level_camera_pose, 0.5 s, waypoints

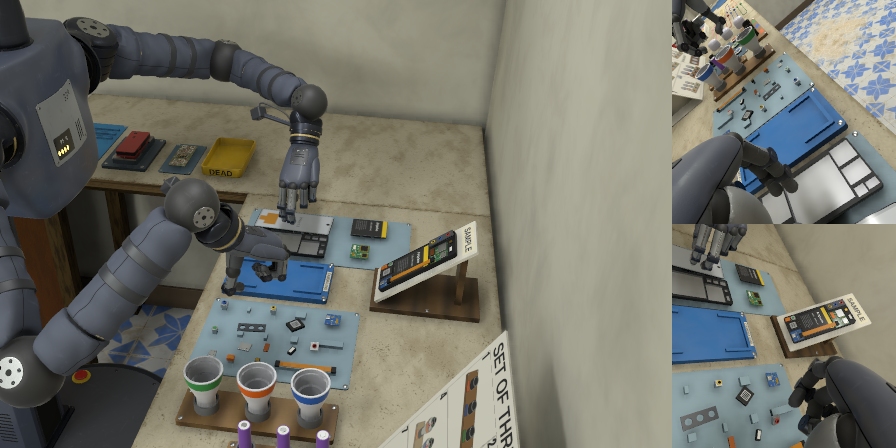R -103 700 880, 0 100 0, 79 0 61, 28, tips 16 16 108, 16 76 107, 6 44 74, -10 40 66, -21 39 60. L -68 770 1214, -2 100 -1, 14 1 99, 29, tips 15 -26 124, 24 -66 125, 6 -73 125, -10 -40 65, -21 -39 58. Base. Camera 1644, 2 55 84, 100 -3 0
R474675470500600500579500561028t500500500i500500500m500500500r500500500l500500500 L483693553498600499514501599029t500500500i500500500m500500500r500500500l500500500 B500500500

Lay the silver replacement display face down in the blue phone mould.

Rt500500499i500501500 L483693554498600499514501599012t500492500i500511500m500510500r500500501l500500501
